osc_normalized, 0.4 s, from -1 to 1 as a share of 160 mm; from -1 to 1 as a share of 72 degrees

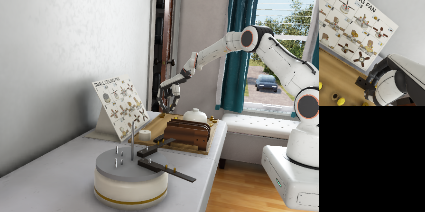R 567 -598 80, 0 1 -100, 97 -23 0, 19, tips 22 45 177, 34 85 178, 9 86 178, -14 60 79, -31 60 72. Base. Camera 472 888 432, 9 -97 -23, -99 -11 5

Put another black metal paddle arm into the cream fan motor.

[0.069, 0.468, 0.237, 0.001, -0.002, 0.105, 0.93, 0.000, 0.000, 0.000, 0.000, 0.000, 0.000, 0.000, 0.000, 0.000, 0.000, 0.000, 0.000, 0.000, 0.000, 0.000, 0.000, 0.000, 0.000]
